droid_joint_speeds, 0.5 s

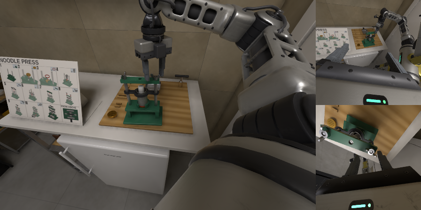R joints 114 65 -95 107 -76 103 52, 399 -306 257, 1 0 -100, -16 -99 0, 52. L joints 108 59 -42 91 -48 94 -12, 356 215 558, 25 -83 -49, -96 -29 0, 110. Torso joints 468. Base. Head -42 43. Camera 101 -56 466, 54 -49 -68, -67 -74 0

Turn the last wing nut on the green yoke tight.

[-0.03, 0.02, 0.00, -0.07, -0.03, -0.01, -0.09, 0.53, 0.00, 0.00, 0.00, 0.00, 0.00, 0.00, 0.00, 0.00, 0.000, 0.000, 0.000, 0.000, 0.00, 0.00]
